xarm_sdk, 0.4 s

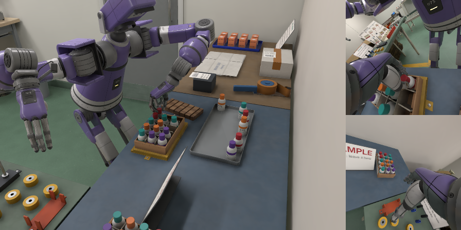R 330 -540 274, 0 0 -100, 86 -50 0, 96, tips 15 -12 123, 21 106 124, 4 106 125, -13 107 122. L 318 -6 92, 4 -4 -100, 57 82 -2, 16, tips 15 -31 124, 24 -63 125, 7 -63 126, -11 -43 56. Base. Camera 1017 -839 741, -51 68 -53, 81 59 -2
right.set_servo_cartesian([330.0, -539.8, 273.6, 179.9, 0.3, 59.9])
right.set_gripper_position(850)
right.move_thumb(15.0, -12.0, 123.1)
right.move_index(21.1, 105.6, 124.2)
right.move_middle(4.0, 106.3, 125.3)
right.move_ring(-12.5, 106.7, 121.6)
left.set_servo_cartesian([317.6, -6.3, 91.8, -179.1, 3.1, 145.0])
left.set_gripper_position(145)
left.move_thumb(15.3, -31.3, 124.4)
left.move_index(24.0, -62.7, 125.1)
left.move_middle(6.7, -62.5, 125.9)
left.move_ring(-10.7, -42.9, 56.0)
base.move(0.0, 0.0, 0.0)

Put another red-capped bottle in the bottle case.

left.set_servo_cartesian([317.6, -6.3, 90.7, -179.1, 3.2, 145.1])
left.set_gripper_position(130)
left.move_thumb(15.3, -30.2, 124.4)
left.move_index(24.0, -63.8, 125.2)
left.move_middle(6.6, -63.6, 125.9)
left.move_ring(-10.8, -43.0, 56.0)
base.move(0.0, -0.1, 0.0)
